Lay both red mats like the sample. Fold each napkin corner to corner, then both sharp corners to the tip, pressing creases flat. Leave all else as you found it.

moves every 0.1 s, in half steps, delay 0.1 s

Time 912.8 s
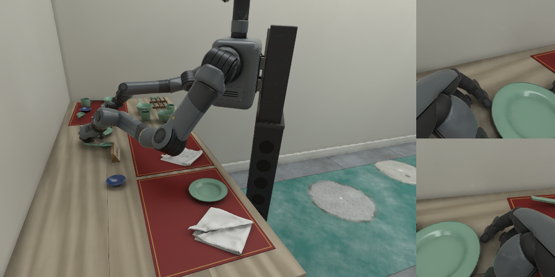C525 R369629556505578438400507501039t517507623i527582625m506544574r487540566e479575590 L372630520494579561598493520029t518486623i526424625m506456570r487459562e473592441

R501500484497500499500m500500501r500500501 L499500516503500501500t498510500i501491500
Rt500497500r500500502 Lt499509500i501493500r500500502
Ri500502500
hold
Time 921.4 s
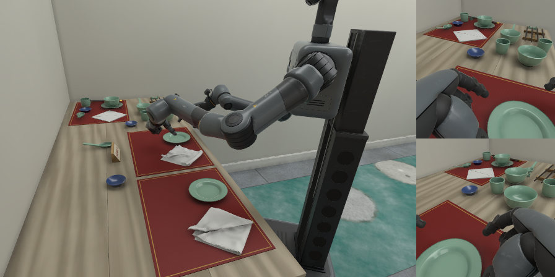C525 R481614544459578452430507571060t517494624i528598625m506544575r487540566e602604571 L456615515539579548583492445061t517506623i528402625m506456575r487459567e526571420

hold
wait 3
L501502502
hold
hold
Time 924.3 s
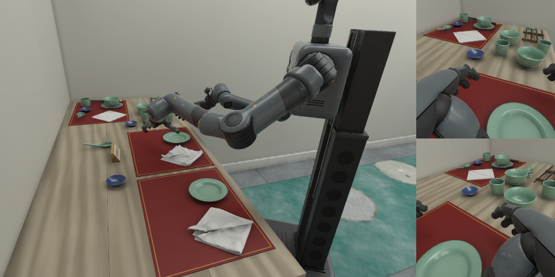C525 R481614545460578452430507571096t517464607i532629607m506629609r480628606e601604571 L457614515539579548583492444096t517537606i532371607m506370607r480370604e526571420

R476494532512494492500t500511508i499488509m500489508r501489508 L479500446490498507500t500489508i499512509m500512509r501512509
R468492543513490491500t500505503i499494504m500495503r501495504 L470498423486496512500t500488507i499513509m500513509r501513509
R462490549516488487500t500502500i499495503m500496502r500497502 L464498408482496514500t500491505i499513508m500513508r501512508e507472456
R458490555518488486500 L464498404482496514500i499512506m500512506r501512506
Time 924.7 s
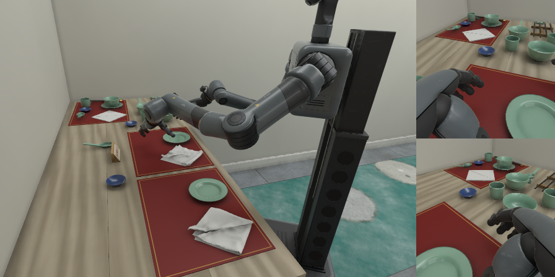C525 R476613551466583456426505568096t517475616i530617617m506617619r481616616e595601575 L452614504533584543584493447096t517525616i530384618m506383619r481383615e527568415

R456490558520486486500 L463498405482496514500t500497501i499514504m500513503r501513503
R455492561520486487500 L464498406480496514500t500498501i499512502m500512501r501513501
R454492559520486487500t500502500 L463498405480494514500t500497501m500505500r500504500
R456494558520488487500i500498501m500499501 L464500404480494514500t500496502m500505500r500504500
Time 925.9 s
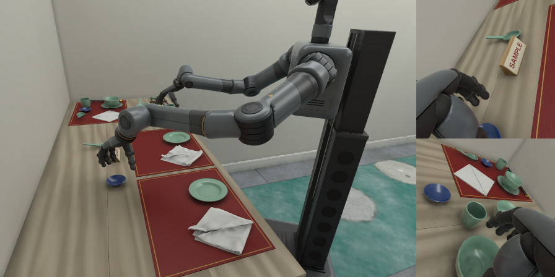C525 R448610588498600495410500544096t517479618i530614619m506615620r481615616e561577588 L429617441503600504591499458080t517501624i528406625m506405625r483404621e533557399

R491500513 L492504479
R497500504
hold
hold
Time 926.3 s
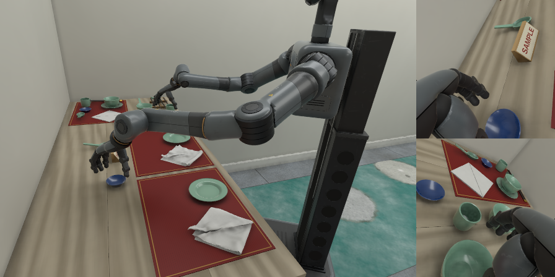C525 R445610592500600500409500542096t517479618i530614619m506615620r481615616e558574588 L426618434500600500591500458082t517503624i528405625m506404625r483404621e533556398

hold
hold
R500510500 L501508502
R501522502 L503520501
R501538502 L503538501
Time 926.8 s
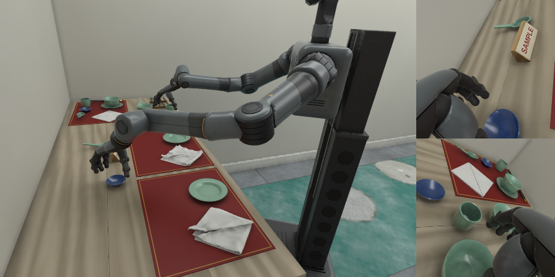C525 R445612592499600500409500542096t517479618i530614619m506615620r481615616e558574588 L427619435500600500591500458082t517503624i528405625m506404625r483404621e533557399

R499546498t500504502i500496502m500496502r500497502 L501550502t500497500i500503500m500503500r500502500
R499542498m500498501r500496503 L501544502i500501500m500501500r500504500
R500528500t500508503i500494503m500497501 L501528502t500493501i500504501m500502500
R501514502t500502501i500498501m500499500 L502512499t500499500i500501500
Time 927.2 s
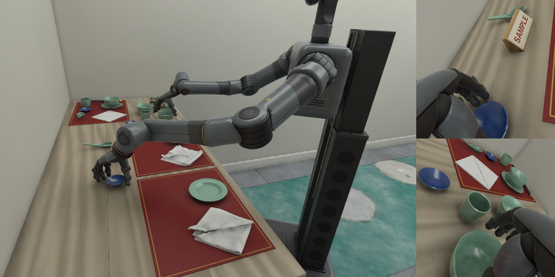C525 R445621592500600500409500542096t517482619i530611621m506613622r481612618e558576586 L427628435501600500591499458078t517500624i528406625m506406625r483406621e533561401

Rt500504501i500497501m500498500r500499500 Lt500496500i500503500m500502500
Rt500498500i500501500m500499501 Lt500501499i500499499m500502500
Rt500500501i500497501m500498501r500496502 Lt500499500i500499500r500504500
Rt500504502i499492503m500493503r501491502 Lt500494500i500503500m500503500r501506500
Rt500512503i499487502m500488502r501488502 L500500500t499495500i499506500m500505500r500503500
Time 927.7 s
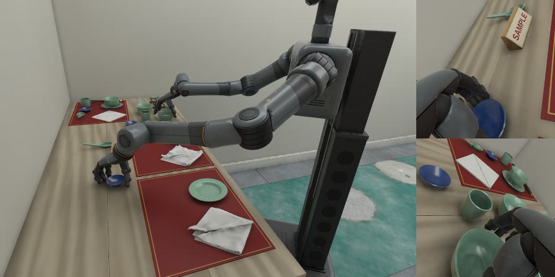C525 R445622592499600500409500542096t517484620i529609622m506611622r482610619e558576585 L427629435500600500591500458073t517497624i528408625m506408625r483408621e533561401

Rt500513503i499491502r501489501 Lt499490500i499511500m500510500r501506500
Rt500498499i500499500r500495500 Lt500496500i499511500m500512500r501510500
Rt500493498m500494500r500496500 Lt500496500i500505500m500505500r500505500
Rt500496499i499494501m500499500r500495500 Lt500501500i500499500m500500499r500505500
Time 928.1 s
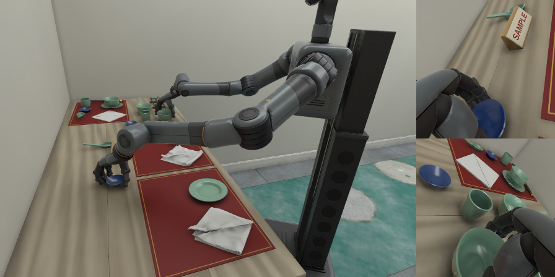C525 R445622592499600500409500542092t517491623i529601624m506600624r483597621e558576585 L427629435500600500591500458056t517490624i527417625m506417625r484416621e533561401

Rt500504501i499492501m500499500 Lt500496500i500500499m500499500r500503500
Rt500510502i499491501m500500501 Lt500491500i500503500m500501500
Rt500509502 Lt501489499i500506500m500503500
R500498500t500513504i499489500m500492500r500497500 L500498500
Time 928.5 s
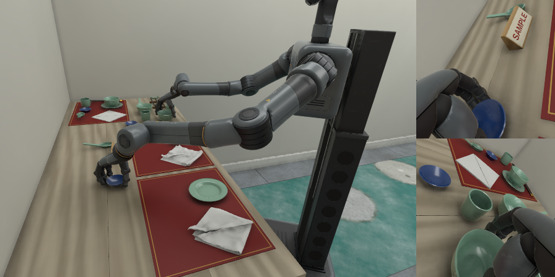C525 R445622592499600500409500542091t517489622i528596625m506597624r483593621e558576585 L427629435500600500591500458055t517489624i527417624m506417625r485421621e533561402

R500488500i499488500r501493500 L500488500t501491499i499508499m500505499r500502500
R500478500 L500478500m500506499r500503500
R500472500i499492501m500496500e499492512 L500472500
R500474500e499490512 L500474500t501490500
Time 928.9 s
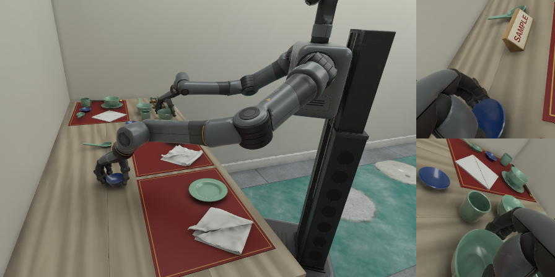C525 R445620592500600500409500542090t516488622i528593624m506594625r484587621e558576586 L427627435500600500591500458053t517488623i527419624m506418624r485423621e533560401

R502482499 L500484500
L500494500
R500498500
hold
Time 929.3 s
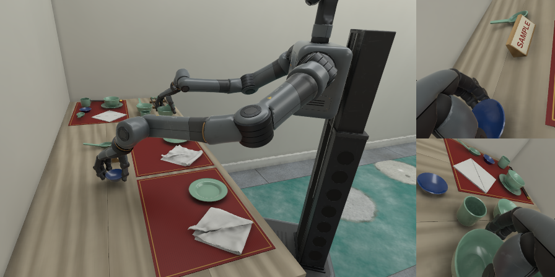C525 R445616592499600500409500542090t516488622i528594624m506594625r484586621e558575587 L427623435500600500591500458053t517488624i527420624m506418624r485425621e533559400

hold
Rt502514504i499491501
R500490500 L505494497
R500478500 L512486492500502500500
R504458491500496500500 L526482480500508500500
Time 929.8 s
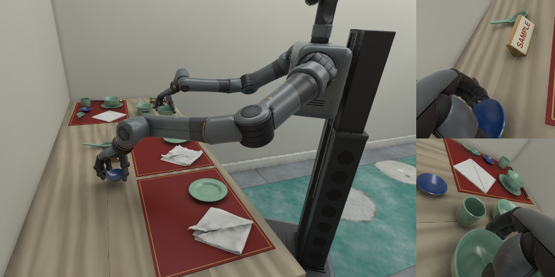C525 R445615592499600500409500542090t517488622i528594624m506594625r484586621e558574587 L427623435500600500591500458053t517488624i527420624m506418624r485425621e533559399

R511438474500490500500 L545486466500514500500
R519442450500482500500 L562492455500518500500
R528470423500474500500 L568494448500520500500
R532496409500468500500 L571494446500520500500e552460449
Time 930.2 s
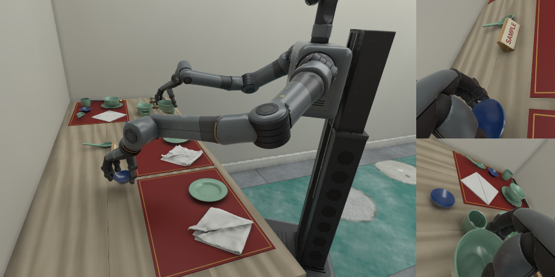C525 R448604584499600500406499533090t517488622i528594624m506594625r484586621e559574589 L438620427500600499586500449053t517488624i527420624m506418624r485425621e540555391

R534506404500466500500 L573496445502522499500e554452452
R534508404499466498500 L573496445502522499500
R534512404499466498500 L573496445499522498500
R535516406500466500500 L573496445499522498500
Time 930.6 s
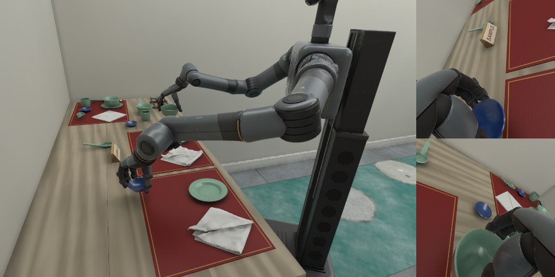C525 R456606563500600500400500508090t517488622i528594624m506594625r484586621e564579589 L453619416499600499576500436053t517488624i527420624m506418624r485425621e552546381

R533516407500466500500 L573496445501522497500
R533516407499466498500t500513503e505510493 L572498448502522499500
R532516405497466499500e503508492 L568504448502520499500
R531526410498468501500 L560516454499518498500
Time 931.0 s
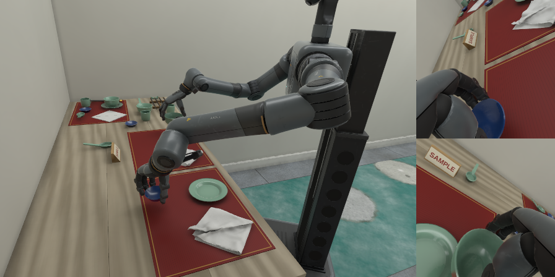C525 R464609543500600500402500482089t517488622i528594624m506594625r484586621e566582587 L469619405499600500565500424053t517488624i527420624m506418624r485425621e562536376

R527538426500474500500 L545532466499514498500
R517542449500482500500 L528540477499508498500
R506538477 L512538489502504499500
R502528495t500506502i500495501m500498500 L504526498t500495500i500503500m500502500
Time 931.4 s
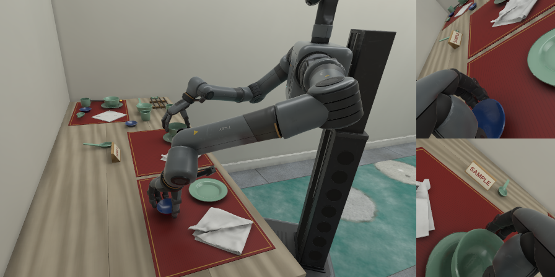C525 R469617529499600500406499466089t517489622i528594624m506594625r484586621e567585584 L478626398500600499558499418053t517488624i527420624m506418624r485425621e567534374

R502514504499500498500t501500500i500500501m500500501 Lt501500500i500501500m500501500
Rt500499500i500501500m500501500r500501500 Lt500501500i500499500m500499500r500499500
R501500502500500500500t500498499i500501500m500502500r500502500 Lt500501500i500498500m500498500r500498500
Ri500501500m500503500r500503500 L500500500t500501500i500497500m500497500r500497500
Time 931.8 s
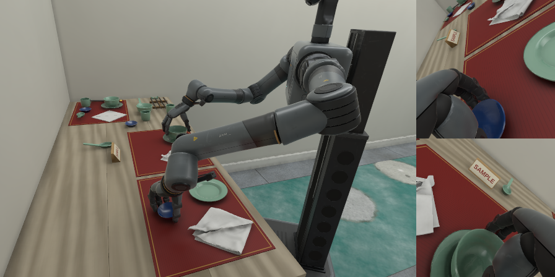C525 R469620529500600500406500465093t517486622i528596624m506595625r484587621e568586583 L478628398500600500557500418056t517490624i527418624m506417624r485424621e567538374

Rt500499499i500502500m500503500r500504500 Lt500502500i500497500m500497500r500496500
Rt500490495i501511499m500513499r499513500 Lt500508500i501492500m500492500r499487500
R501500502t500490495i502516495m500514497r499516500 Lt500510500i501490500m500491500r499485500
Rt500493497i501511496r498517497 Lr499487499
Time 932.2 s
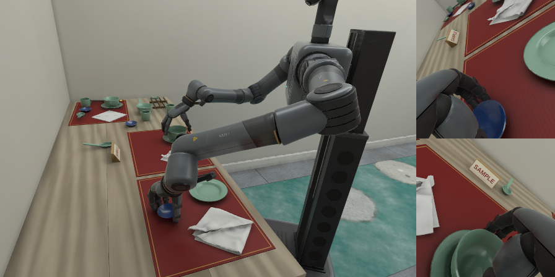C525 R469620529500600500406500465096t517481619i529604624m506604625r483596622e568586583 L478628398500600500557500418066t517495624i527412624m506411625r484415622e567538374

Rt500500499r499513497
Rt500503501i500502498m500502499
Rt500504501
Rt500504502
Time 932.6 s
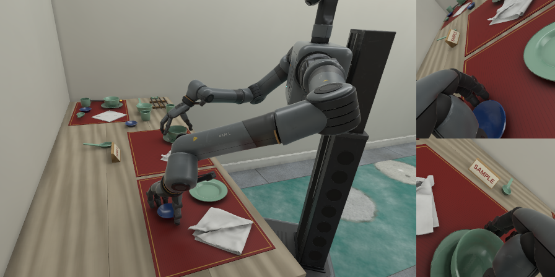C525 R469620529500600500406500465096t517479618i529607623m506612622r482612619e568586583 L478628398500600500558500418078t517501624i528406624m506406624r483406621e567538374

hold
hold
hold
R500482500 L500486500e497478499
R500464504t500502502i500496502m500497502r500496502 L500470504t500498500i500505501m500503500r500504500e497468499
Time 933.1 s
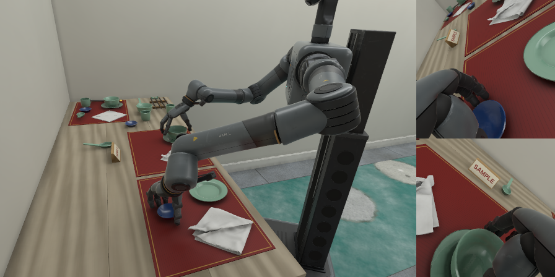C525 R469620529500600500406500465096t517482619i529607623m506612622r481612619e568586583 L478628398500600500558500418078t517501624i528406624m506406624r483406621e567538374

R502452530t500508504i499491502m500491503r501490502 L498458523498502501500t500493500i499507501m500505500r501506500
R504450561t500512504i499488501m500488502r501486502 L499454546500504500500t500490500m500505500r501506500
R506466587t500514503i499490500m500488501r501489501 L496460567500506500500t500496500i500504500m500505500r501506500
R508488604i499489500m500489500r501489500 L493474584500506500500t500497500i500503500m500505500r500505500
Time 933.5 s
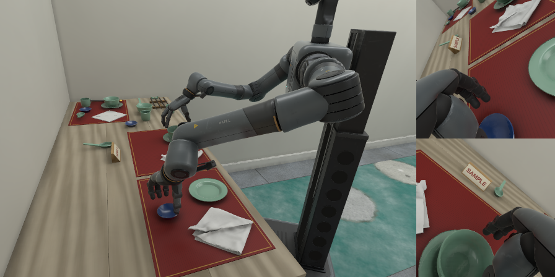C525 R469611535500600500406500465096t517489622i528598625m506604624r482603621e568583588 L477620403500600500556500417067t517495624i527412625m506411624r484411621e566530375

R507498611t500504500i499489500m500488500r501488500 L491484592500508500500t500497500i500503500
R506498609t500506500i499495500m500488500r501488500 L486488592500508500500i500501500m500501500
R507500606t500511500i500496500m500495500r500495500 L485490590500508500500t500500499i500501500m500501500
R507498606t500511500m500495500r500496500 L484490591500508500500t500499500m500501500
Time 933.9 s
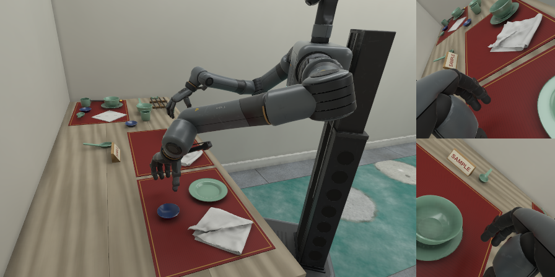C525 R470609559500600500406500465073t517498624i527586625m506590624r484588621e575580598 L475616422500600499552499414060t517491624i527415625m506415624r484416621e563532376

R506500609t500502500i500497500m500499500 L483490594500508500500t500495500i500503500m500503500
R506500609t500504500i500495500m500496500 L483490594500508500500t500499500i500500499m500501500
R508498608t500499500i500500499m500500501 L486490592501508502500
R508498608t500504500i500499500m500499500 L490490595503508501500i500499500m500499500
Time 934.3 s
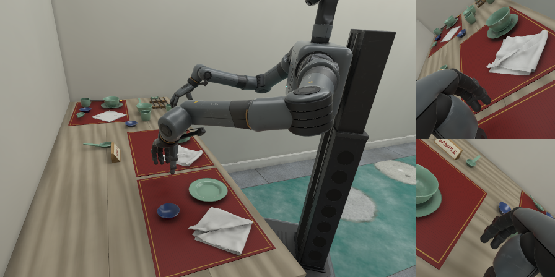C525 R471609582500600500406500465061t517507624i527583625m506586624r484585621e580576605 L471614442500600498547498412055t517489624i527417625m506417624r484416621e555542379

R507498606t500501500i500502500m500499500 L496490594502508499500
R506498609 L498490593500508500500e458530533
R506500609500500500500 L502490593501508502500
R508498608i500501500 L506490591501508502500
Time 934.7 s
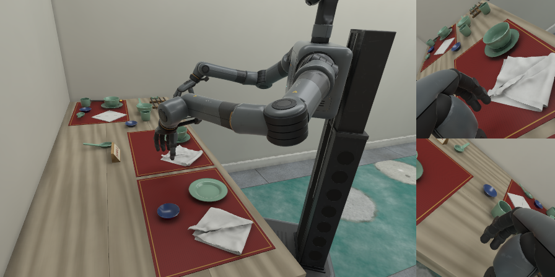C525 R472609605500600500406500465058t517509624i527583625m506584625r484584621e582571610 L469612462500600499541499409058t517490623i527416625m506416624r484416621e546550385

R507496606 L510490587500506500500
R507498597 L511490580500506500500
R506500573 L508494561
R504500547 L507496539500504500500
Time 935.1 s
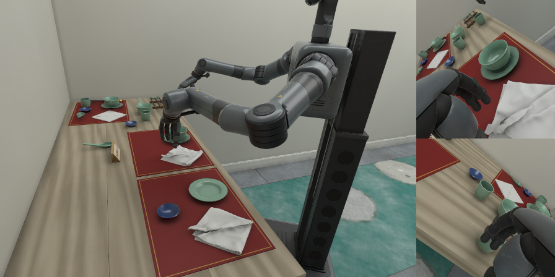C525 R473608628500600500406500465058t517509624i527584625m506584625r484584621e579566612 L471610481500600499537499407058t517490623i527416625m506416624r484416621e538556393

R501498524 L503498519
hold
hold
hold
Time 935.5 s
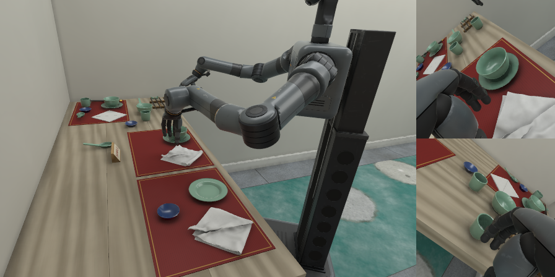C525 R473608635500600500406500465058t517509624i527584625m506584625r484584621e577564612 L471609487500600499535499406058t517490623i527416625m506416624r484416621e536558396

hold
B506500500
B516500499
B527500499
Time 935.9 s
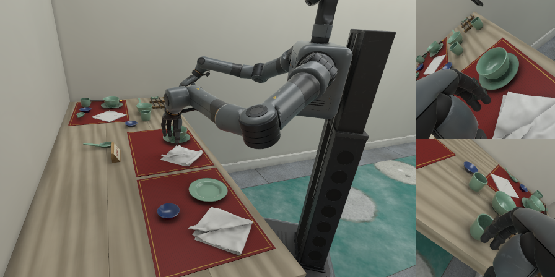C525 R473608635500600500406500465058t517509624i527584625m506584625r484584621e576564612 L471609486500600499535499406058t517490623i527416625m506416624r484416621e535558396

B537500500
B547500500
B554500500
L498500501 B559500500
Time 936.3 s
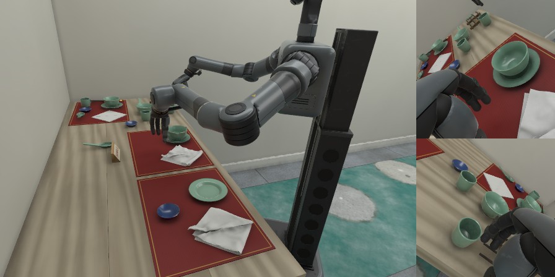C525 R458608639500600500406500465058t517509624i527584625m506584625r484584621e561564615 L456609490500600499535499406058t517490623i527416625m506416624r484416621e520558400

B564500500
B566500500
B565500500
B564500500
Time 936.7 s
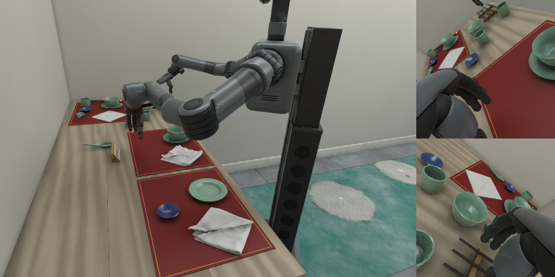C525 R431608644500600500406500465058t517509624i527584625m506584625r484584621e535564621 L429609496500600499535499406058t517490623i527416625m506416624r484416621e494558406

B560500500
B555500500
B547500500
B537500500
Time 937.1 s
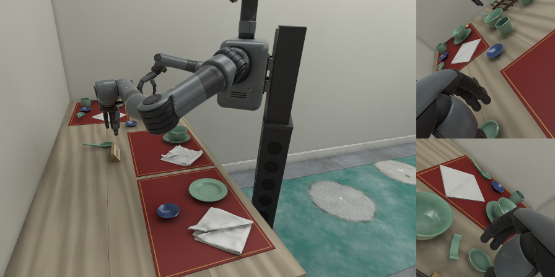C525 R406609650500600500406500465058t517509624i527584625m506584625r484584621e509564627 L403609502500600499535499406058t517490623i527416625m506416624r484416621e468558411

B527500500
L506496499501500502500 B516500500
hold
hold
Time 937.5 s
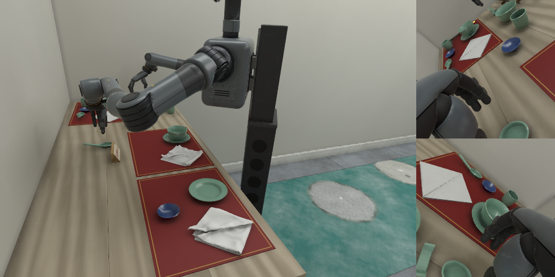C525 R393609653500600500406500465058t517509624i527584625m506584625r484584621e497564630 L391609505500600499535499406058t517490623i527416625m506416624r484416621e456558414

R510504497500496500500 L508506498 B500500500
R512520496500494500500 L510522497
R510546497500494500500 L510546497500498500500
R510562497498494501500 L509562495
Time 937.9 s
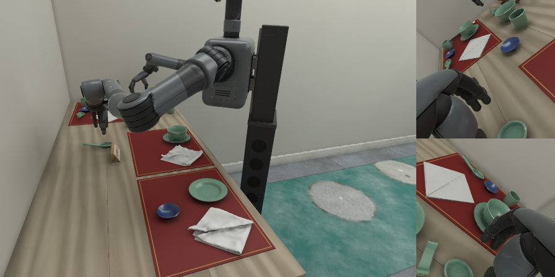C525 R395610653500600500407500463058t517509624i527584625m506584625r484584621e498564630 L392611504500600499535499406058t517490623i527416625m506416624r484416621e457559414

R509568495 L509568495
R504566498 L505566497
R502552499 L502550499
R500532500 L498532501
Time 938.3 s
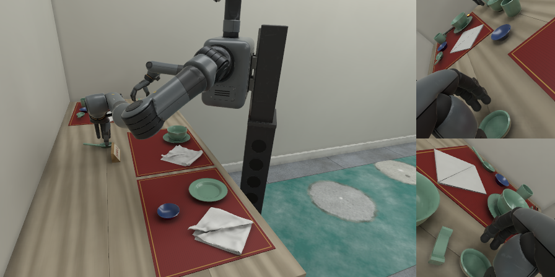C525 R396624652500600499408499460058t517509624i527584625m506584625r484584621e497569627 L394625504500600499536499407058t517490623i527416625m506416624r484416621e459564415

R500516500 L500514500
L502504499
hold
hold
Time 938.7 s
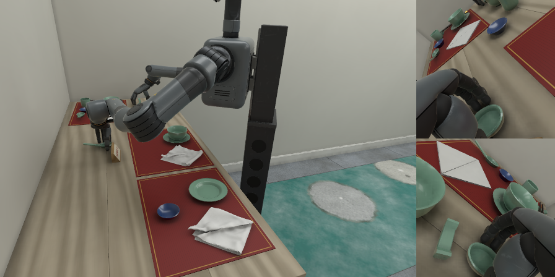C525 R396628652500600499408499460058t517509624i527584625m506584625r484584621e496569626 L394629504499600499536500407058t517490623i527416625m506416624r484416621e459566416

Rt500502500i500497500m500497500r500497500 Lt500497500i500502500m500503500r500503500
Rt500508500i499491500m500492500r501492500 Lt500491500i499508500m500508500r501509500
Rt500511500i499488500m500488500r501488500 Lt500488500i499512500m500512500r501512500
Rt500511500i499488500m500488500r501488500 Lt500488500i499512500m500512500r501512500
Rt500511500i500495500m500495500r500495500 Lt501500500i500501500m500501500r500504500
